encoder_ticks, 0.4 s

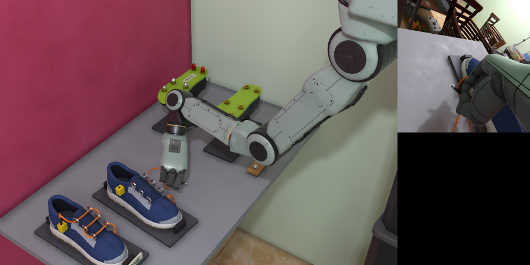R joints 4 24 68 35 -111 -128, 556 73 846, 11 11 -99, -62 78 2, 0, tips 22 47 129, 25 62 131, 8 52 80, -13 49 72. Torso joints 739. Base. Camera -249 897 1928, 52 -60 -61, -76 -65 -1
2092,2325,2819,2447,789,592,0,22,47,129,25,62,131,8,52,80,-13,49,72,739,0,0,2048

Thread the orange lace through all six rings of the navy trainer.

2146,2222,3014,2548,884,916,0,23,54,125,26,56,127,8,53,77,-13,50,68,739,0,0,2048
